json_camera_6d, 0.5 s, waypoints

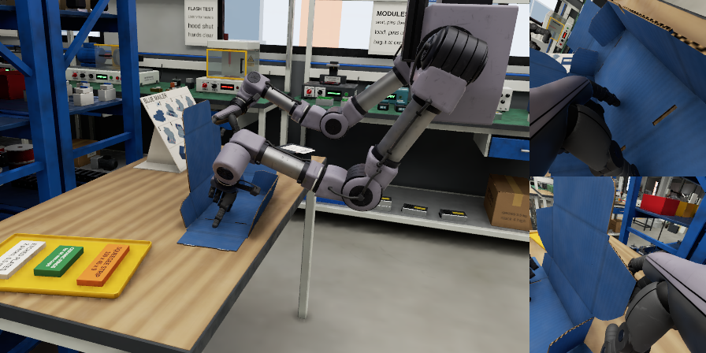R -139 -113 1472, 1 98 -18, -92 -7 -39, 28, tips 15 17 109, 24 76 110, 5 44 75, -11 40 66, -27 38 59. L -122 106 1238, -36 86 37, -14 34 -93, 70, tips 15 12 123, 26 -103 125, 5 -43 75, -11 -40 66, -27 -37 59. Base. Camera 498, 4 -95 -30
{"right": {"position": [-0.139, -0.113, 1.472], "rotation": [0.399, -0.163, -0.902, -0.917, -0.065, -0.394], "gripper": 0.028, "thumb": [0.015, 0.017, 0.109], "index": [0.024, 0.076, 0.110], "middle": [0.005, 0.044, 0.075], "ring": [-0.011, 0.040, 0.066], "little": [-0.027, 0.038, 0.059]}, "left": {"position": [-0.122, 0.106, 1.238], "rotation": [0.923, 0.385, 0.003, -0.138, 0.339, -0.931], "gripper": 0.070, "thumb": [0.015, 0.012, 0.123], "index": [0.026, -0.103, 0.125], "middle": [0.005, -0.043, 0.075], "ring": [-0.011, -0.040, 0.066], "little": [-0.027, -0.037, 0.059]}, "base": [0.000, 0.000, 0.000]}

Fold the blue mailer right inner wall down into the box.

{"right": {"position": [-0.069, -0.108, 1.457], "rotation": [0.403, -0.173, -0.899, -0.915, -0.080, -0.395], "gripper": 0.027, "thumb": [0.015, 0.017, 0.109], "index": [0.024, 0.076, 0.110], "middle": [0.005, 0.044, 0.075], "ring": [-0.011, 0.040, 0.067], "little": [-0.027, 0.037, 0.059]}, "left": {"position": [-0.119, 0.120, 1.239], "rotation": [0.925, 0.379, -0.002, -0.135, 0.324, -0.937], "gripper": 0.055, "thumb": [0.018, 0.006, 0.125], "index": [0.025, -0.091, 0.127], "middle": [0.005, -0.043, 0.075], "ring": [-0.011, -0.040, 0.066], "little": [-0.027, -0.037, 0.059]}, "base": [0.000, 0.000, 0.000]}
